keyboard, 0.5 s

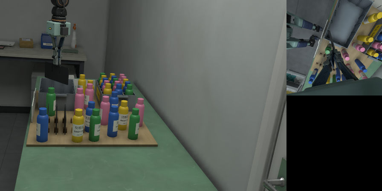R -372 344 1622, -1 100 0, 60 0 80, 2. Base. Camera 609, 3 28 96, 99 -11 0

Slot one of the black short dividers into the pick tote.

> a10 f3 w95 q19 x2
